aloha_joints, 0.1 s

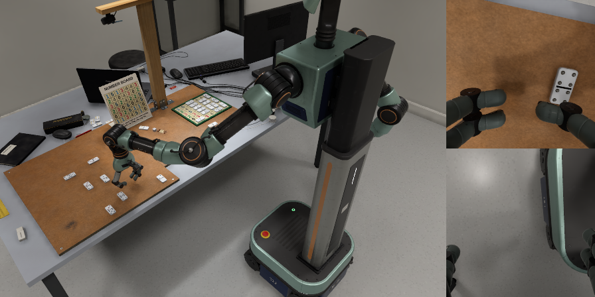R joints -46 10 78 14 -31 -89, 2 -309 447, 0 0 -100, 9 100 0, 126, tips 0 -75 146, 12 74 147, -12 74 147. L joints 21 52 61 48 -93 -104, 453 629 789, 0 -1 -100, -14 99 -1, 27, tips 0 23 130, 12 -21 131, -12 -22 131. Torso joints 656. Base. Camera -555 1026 1793, 57 -51 -64, -69 -73 -3
[0.369, 0.906, 1.069, 0.833, -1.616, -1.818, 0.22, 0.000, 0.023, 0.130, 0.012, -0.021, 0.131, -0.012, -0.022, 0.131, -0.809, 0.175, 1.355, 0.238, -0.549, -1.560, 1.00, 0.000, -0.075, 0.146, 0.012, 0.074, 0.147, -0.012, 0.074, 0.147, 0.656, 0.000, 0.000, 0.000]

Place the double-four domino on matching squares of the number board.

[0.415, 0.936, 0.937, 0.828, -1.574, -2.030, 0.21, 0.000, 0.022, 0.130, 0.012, -0.021, 0.130, -0.012, -0.021, 0.131, -0.809, 0.175, 1.355, 0.238, -0.549, -1.560, 1.00, 0.000, -0.075, 0.146, 0.012, 0.074, 0.147, -0.012, 0.074, 0.147, 0.656, 0.000, 0.000, 0.000]
